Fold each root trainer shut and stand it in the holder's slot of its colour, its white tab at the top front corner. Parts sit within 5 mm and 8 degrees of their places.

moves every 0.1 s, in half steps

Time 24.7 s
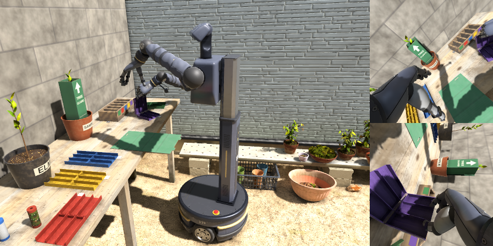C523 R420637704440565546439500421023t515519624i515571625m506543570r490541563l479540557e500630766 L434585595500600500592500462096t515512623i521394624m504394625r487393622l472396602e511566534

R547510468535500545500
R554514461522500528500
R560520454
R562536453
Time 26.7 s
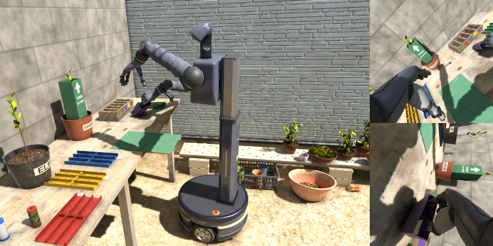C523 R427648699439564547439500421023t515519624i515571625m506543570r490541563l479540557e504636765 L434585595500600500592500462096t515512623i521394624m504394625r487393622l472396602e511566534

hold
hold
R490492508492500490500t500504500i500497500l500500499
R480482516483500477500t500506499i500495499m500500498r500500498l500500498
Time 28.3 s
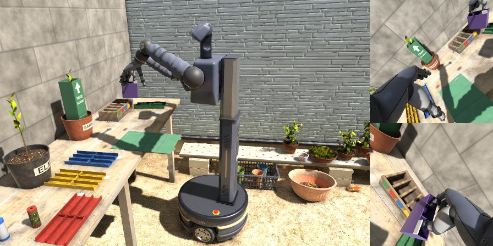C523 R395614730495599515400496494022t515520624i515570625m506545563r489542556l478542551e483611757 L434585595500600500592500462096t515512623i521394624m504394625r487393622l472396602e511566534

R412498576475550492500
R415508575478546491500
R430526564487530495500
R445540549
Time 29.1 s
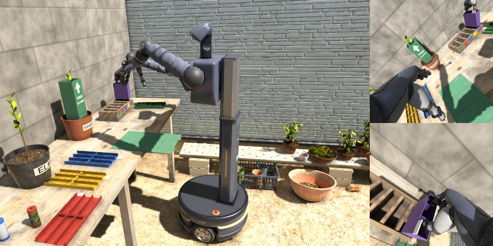C523 R377620747502600501402502521022t515520624i515570625m506545563r489542556l478542551e475598747 L434585595500600500592500462096t515512623i521394624m504394625r487393622l472396602e511566534

R498512501
R496524501500498500500
R496532501
R498534500
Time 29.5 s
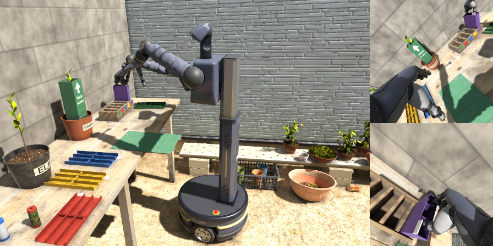C523 R376625747502600501402502521022t515520624i515570625m506545563r489542556l478542551e475600747 L434585595500600500592500462096t515512623i521394624m504394625r487393622l472396602e511566534

R502542500
R502548500
R500552500
R500546500e507520506
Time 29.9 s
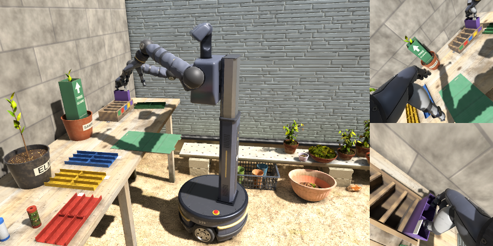C523 R376636747502600501402502521022t515520624i515570625m506545563r489542556l478542551e477606747 L434585595500600500592500462096t515512623i521394624m504394625r487393622l472396602e511566534

R500536500
R502524500
R500512500
R500502500
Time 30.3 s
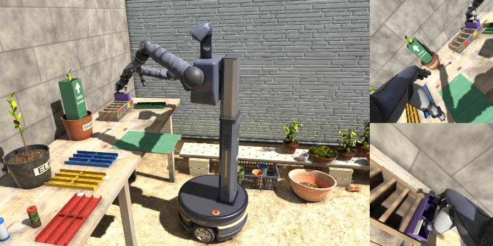C523 R376640747502600501402502521022t515520624i515570625m506545563r489542556l478542551e477608748 L434585595500600500592500462096t515512623i521394624m504394625r487393622l472396602e511566534

R500502500
hold
Rt500507499i501494499
R500500500t500502500i500498500
R500498500t500499500i500501500
R500492500t500498500i500502500
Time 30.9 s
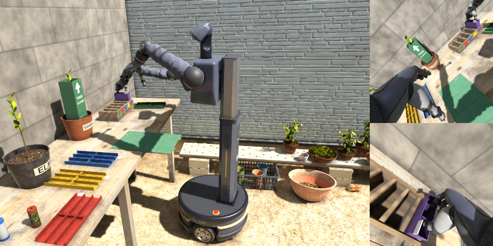C523 R377640747502600501402502521024t515519625i515572626m506545563r489542556l478542551e477608748 L434585595500600500592500462096t515512623i521394624m504394625r487393622l472396602e511566534

R500484500t500497500i500503500
R500468500t500496500i500504500
R504454499502498500500t500489500i500512500m500499505r500500503l501498502
R528440496507484506500t500487500i500516500m500500506r500499504l500499503
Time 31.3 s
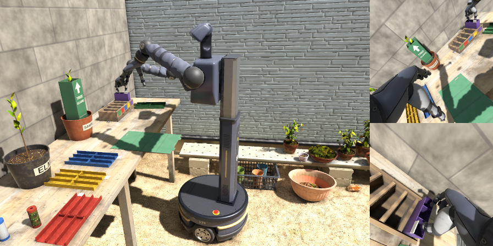C523 R377632746502600502402501519035t515512625i515580626m506544566r490542558l478541552e477605748 L434585595500600500592500462096t515512623i521394624m504394625r487393622l472396602e511566534

R554434496514470511500m500500506r500498507l501498506
R572448500517458514500m500500506r500500504
R576466501521450517500m500499505r500500504l500500503
R577486504523446518500l500500502
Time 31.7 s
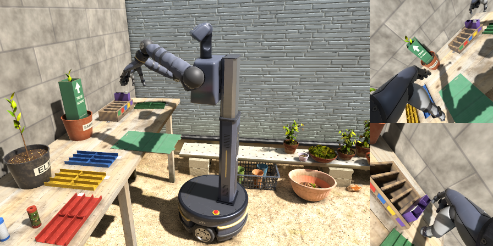C523 R391622746487598515402489486047t515504625i515590626m506543573r490541563l478540557e487613762 L434585595500600500592500462096t515512623i521394624m504394625r487393622l472396602e511566534

R577504504523446518500m500500502r500500502
R576520510523446518500
R573534513523446518500r500499501l501500501
R562548517523444518500
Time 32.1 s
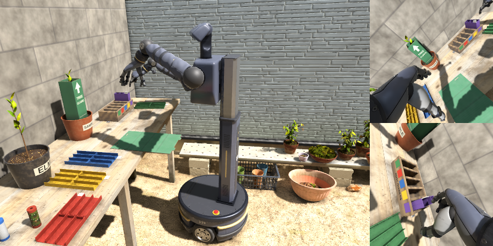C523 R406627748467591523417483447048t515504625i515590626m506543574r490541565l478539559e504623775 L434585595500600500592500462096t515512623i521394624m504394625r487393622l472396602e511566534

R551560518523444518500r500499501
R537568519523446518500
R522574520522446520500
R506576520522446520500
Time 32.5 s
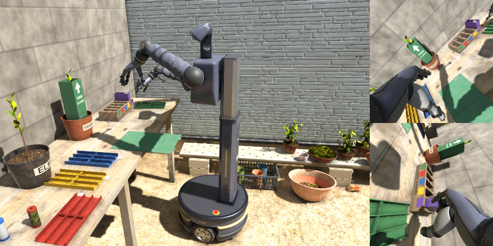C523 R412639752448583521443485419048t515504625i515590626m506544574r490540566l479539559e520629782 L434585595500600500592500462096t515512623i521394624m504394625r487393622l472396602e511566534

R493576519523446518500
R479572518525446518500
R470570515522448520500
R461564516519460517500
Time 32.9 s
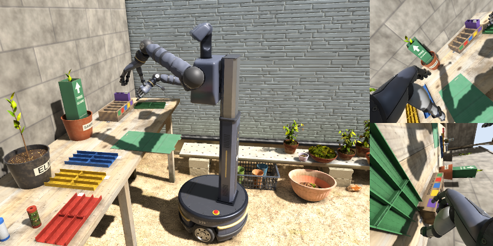C523 R407656755430571509483496402048t515504625i515590626m506544574r490540566l479539559e520632780 L434585595500600500592500462096t515512623i521394624m504394625r487393622l472396602e511566534

R458558513514472511500
R471534508507484506500
R489512502
R500498502502500500500
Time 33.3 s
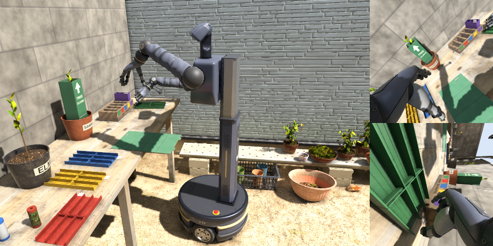C523 R402662757427568505493499400048t515504625i515590626m506544574r490540566l479539559e514633775 L434585595500600500592500462096t515512623i521394624m504394625r487393622l472396602e511566534

R502498500
R502502500t500503500i500497500
R500514500t500511500i500489500
R500526500i500489500
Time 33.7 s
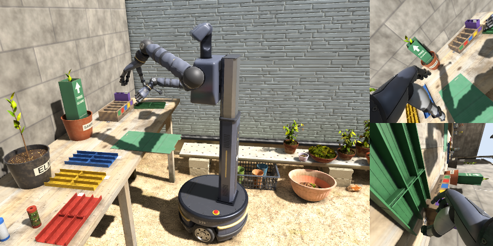C523 R402664757427568505493500400039t515510625i515583626m506544574r490540566l479539559e514634775 L434585595500600500592500462096t515512623i521394624m504394625r487393622l472396602e511566534

R500528500t500510500i500489500
R500524502t500509500i500488500
R500514500t500509500i500488500
Rt500509500i500494500
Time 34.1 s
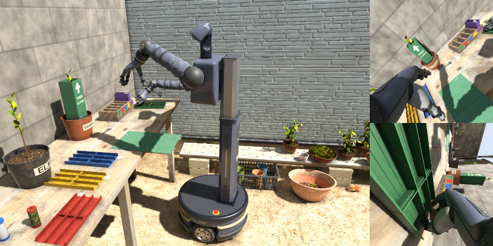C523 R402668757427568505493500400023t514519625i515571626m506543574r490540566l479539559e514635774 L434585595500600500592500462096t515512623i521394624m504394625r487393622l472396602e511566534

Rt500499500
Rt501501499i500496499m500500499r500500499l500500499
R500496500t501500499m500500498r500500498l500500498
R500478502499500494500t501504499i500494499m500500497
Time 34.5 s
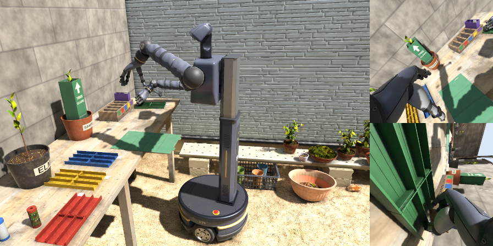C523 R402667757427569505493500400024t515518624i515570626m506544573r490540564l478539558e514635774 L434585595500600500592500462096t515512623i521394624m504394625r487393622l472396602e511566534

R500456502499500485500r500501498
R502434499499500469500m500500498l501500499
R509422498496500454500
R519418498496500446500
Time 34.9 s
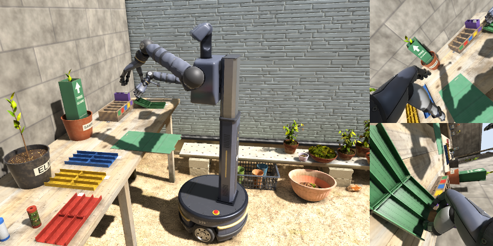C523 R404654757447585504493500400023t515518624i515569626m506544571r490541563l479539557e506625776 L434585595500600500592500462096t515512623i521394624m504394625r487393622l472396602e511566534

R529426499497500444500e443418499
R537434498498500446500
R541446499498500456500
R544462498500500492500
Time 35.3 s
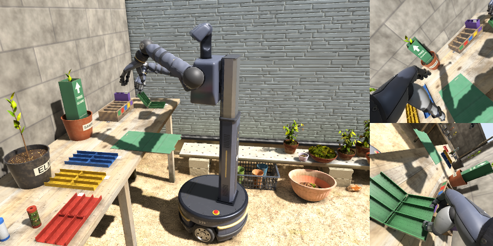C523 R413641756478597502493500400023t515518624i515569626m506544570r490541563l479539557e497611775 L434585595500600500592500462096t515512623i521394624m504394625r487393622l472396602e511566534

R544478498501500529500
R551486500503500550500
R555488501501500558500
R556492497502498560500t499504500r500500499
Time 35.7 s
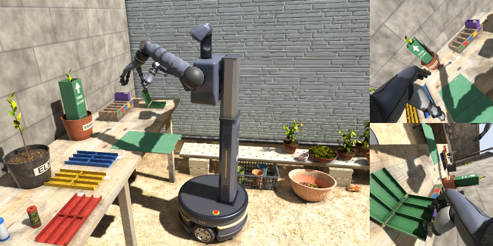C523 R422638756444583504492500400023t515518624i515569626m506544570r490541563l479539557e518620786 L434585595500600500592500462096t515512623i521394624m504394625r487393622l472396602e511566534

R555498494502498560500
R555502494502498562500
R556508497502500562500e634528509
R563514496504500546500
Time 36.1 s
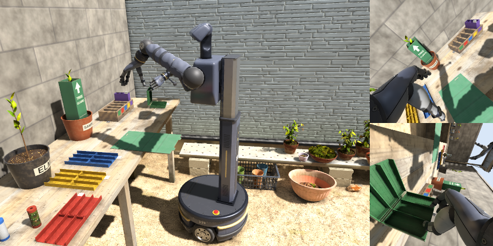C523 R433638755414551506493500400023t514518625i515569626m506544570r490541562l479539557e546628790 L434585595500600500592500462096t515512623i521394624m504394625r487393622l472396602e511566534

R573520496
R577530495500500502500
R578544493
R561560496499500496500
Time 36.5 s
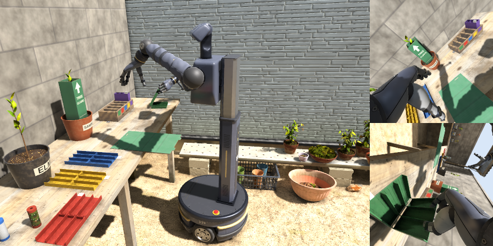C523 R448643754412547507493500400023t514518625i515569626m506544570r490541562l479539557e567624791 L434585595500600500592500462096t515512623i521394624m504394625r487393622l472396602e511566534

R533568499
R504570501
R481568502
R477564501501500496500
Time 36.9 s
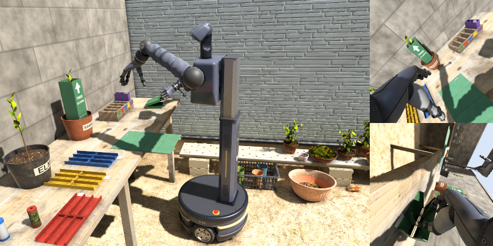C523 R450657754413549506493500400023t514518625i515569626m506544570r490541562l479539557e570630787 L434585595500600500592500462096t515512623i521394624m504394625r487393622l472396602e511566534

R484560500
R487528501
R485480501
R477446503499500494500e470476522
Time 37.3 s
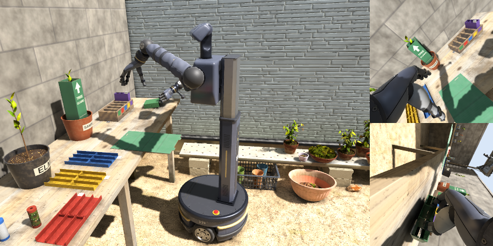C523 R447663754413550506493500400023t514518625i515569626m506544570r490541562l479539557e566634785 L434585595500600500592500462096t515512623i521394624m504394625r487393622l472396602e511566534

R469436501499500487500
R461440501499500479500
R454444502498500475500
R462460503498500481500
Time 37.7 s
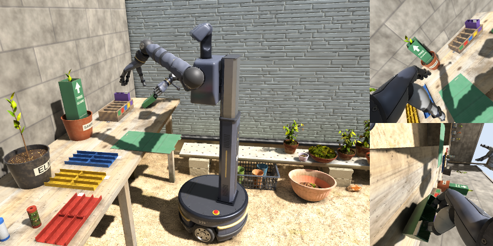C523 R438649754422562506493500400023t514518625i515569626m506544570r490541562l479539557e553629789 L434585595500600500592500462096t515512623i521394624m504394625r487393622l472396602e511566534

R481482502500500492500
R498496500
hold
hold
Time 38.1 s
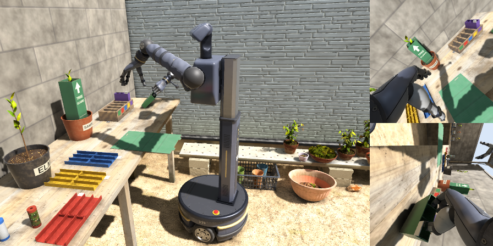C523 R437648754423564506493500400023t514518625i515569626m506544570r490541562l479539557e549629790 L434585595500600500592500462096t515512623i521394624m504394625r487393622l472396602e511566534

hold
R485492501499500485500t501507499i501494499
R473482502498500473500t501511498i501491498m500500498r500500498l500501498
R465478502498500467500t501512498m500500497r500500497
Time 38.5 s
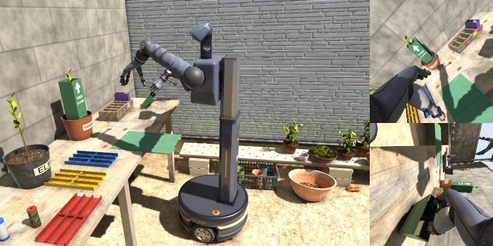C523 R434646755432573505493500400022t514519624i515569626m506544569r490541561l479540556e542628790 L434585595500600500592500462096t515512623i521394624m504394625r487393622l472396602e511566534

R465476502496502464500i501490498m500500497l500500498
R475452500492518473500t501510499m500500497r500501497l500501498
R488428497489536485500m500500497l500501498
R493420496487548493500
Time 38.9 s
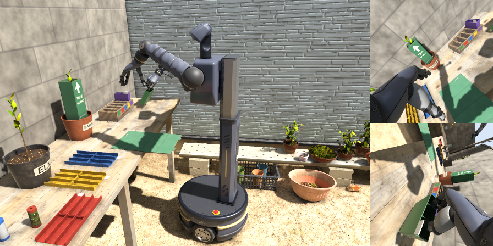C523 R429636755447584510475495403022t514519625i515569626m506544566r490542558l478541553e530623790 L434585595500600500592500462096t515512623i521394624m504394625r487393622l472396602e511566534

R488424497485554492500m500501497r500501498l500501498
R481430495483554492500
R474432496483554492500
R468434495483556492500
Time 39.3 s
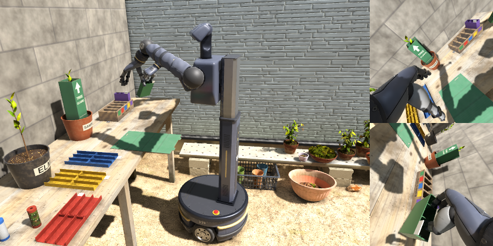C523 R425621755458589519439488422023t514519625i515569626m506545563r490542557l478542551e525617790 L434585595500600500592500462096t515512623i521394624m504394625r487393622l472396602e511566534

R464434496483556492500
R458438494483556492500
R454444495486556491500
R448450496486554491500
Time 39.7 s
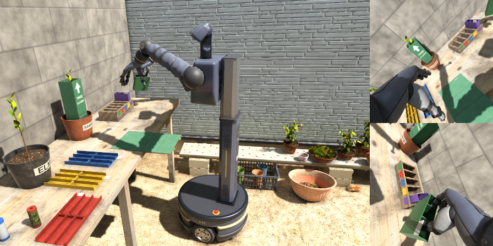C523 R418610754471593523415485450023t514519625i515569626m506545563r490542557l478542551e511610786 L434585595500600500592500462096t515512623i521394624m504394625r487393622l472396602e511566534

R441454497483554492500
R437458498483556492500
R437464498485556492500
R433470497485554492500
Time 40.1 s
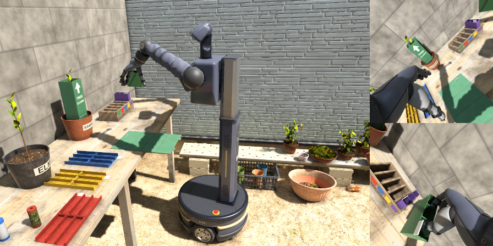C523 R404600754487597519401488495023t514519625i515569626m506545563r490542557l478542551e495601777 L434585595500600500592500462096t515512623i521394624m504394625r487393622l472396602e511566534

R431476498485554492500
R428480500485554492500
R428486500485554492500
R436492501487548493500
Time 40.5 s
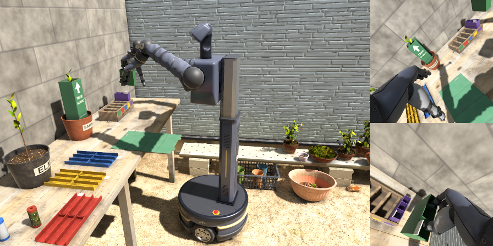C523 R389596753500599510406496535023t514519625i514569626m506545563r490542557l478542551e481590761 L434585595500600500592500462096t515512623i521394624m504394625r487393622l472396602e511566534

R446496504489540493500
R455498506491534496500
R472498504494522499500t500510498i502490498r499501499
hold
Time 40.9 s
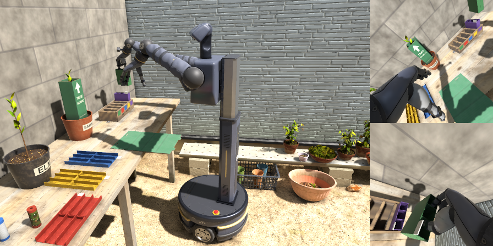C523 R382595754504600504415502553023t514519625i515569626m506545563r490543556l478542551e474578746 L434585595500600500592500462096t515512623i521394624m504394625r487393622l472396602e511566534

hold
hold
hold
hold
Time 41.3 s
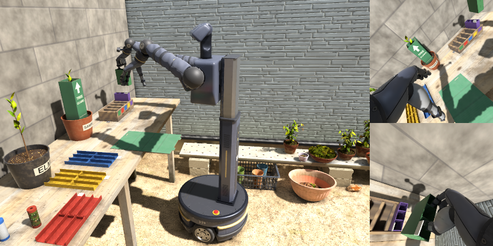C523 R381596754504600504415501553022t514519624i515569626m506545563r489543556l478542551e474578746 L434585595500600500592500462096t515512623i521394624m504394625r487393622l472396602e511566534

B499500504
B498500517
R502500500 B496500535
R501498494 L503500497 B494500551
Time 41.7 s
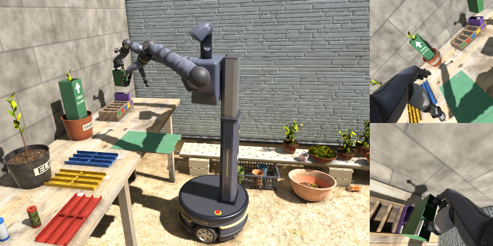C523 R376596743504600504412501547022t514519624i515569626m506545563r489543556l478542551e471578742 L439585588500600500595500468096t515512623i521394624m504394625r487393622l472396602e517566532

R500498490 L504500493 B492500561
B491499567
B491499567
R501498502 B492500560
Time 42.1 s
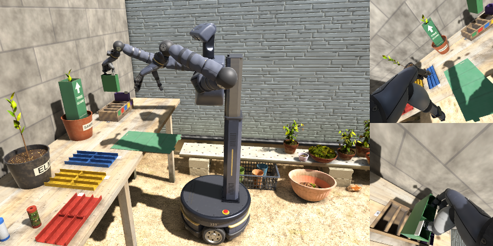C523 R367596706503600505404501529022t514519624i515569626m506545563r489543556l478542551e460578724 L460585566500600500599500487096t515512623i521394624m504394625r487393622l472396602e546566528

B494500547
B496500532
R499502506 L497500503 B498500514
R498502508 L495500505
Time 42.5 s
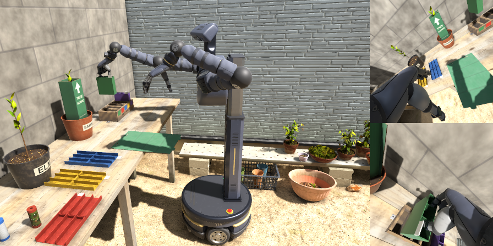C523 R366596691502600506402501521022t514519624i515569626m506545563r489543556l478542551e456578715 L469585559500600500600500495096t515512623i521394624m504394625r487393622l472396602e561566528

L497500505
hold
hold
Rt502510499
